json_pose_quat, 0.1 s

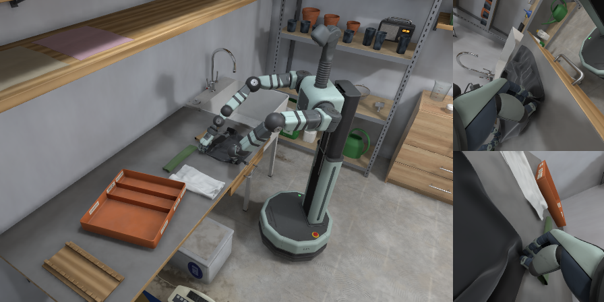R 669 -29 861, 18 -13 -98, 70 71 4, 0, tips 13 34 101, 15 45 104, 3 45 103, -10 45 102. L 509 89 863, 16 -14 -98, 37 92 -7, 0, tips 15 -39 100, 18 -49 104, 4 -47 103, -10 -46 102. Base. Camera 740 1450 2039, -11 -78 -62, -99 11 3
{"right": {"position": [0.669, -0.029, 0.861], "rotation": [0.106, 0.380, 0.919, -0.024], "gripper": 0.000, "thumb": [0.013, 0.034, 0.101], "index": [0.015, 0.045, 0.104], "middle": [0.003, 0.045, 0.103], "ring": [-0.010, 0.045, 0.102]}, "left": {"position": [0.509, 0.089, 0.863], "rotation": [0.093, 0.186, 0.977, -0.052], "gripper": 0.000, "thumb": [0.015, -0.039, 0.100], "index": [0.018, -0.049, 0.104], "middle": [0.004, -0.047, 0.103], "ring": [-0.010, -0.046, 0.102]}, "base": [0.000, 0.000, 0.000]}

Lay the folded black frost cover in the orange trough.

{"right": {"position": [0.669, -0.031, 0.858], "rotation": [0.106, 0.381, 0.918, -0.026], "thumb": [0.017, 0.060, 0.087], "index": [0.016, 0.026, 0.096], "middle": [0.004, 0.037, 0.100], "ring": [-0.010, 0.042, 0.102]}, "left": {"position": [0.507, 0.089, 0.859], "rotation": [0.090, 0.187, 0.977, -0.052], "thumb": [0.018, -0.062, 0.086], "index": [0.016, -0.031, 0.096], "middle": [0.004, -0.040, 0.100], "ring": [-0.010, -0.044, 0.102]}}
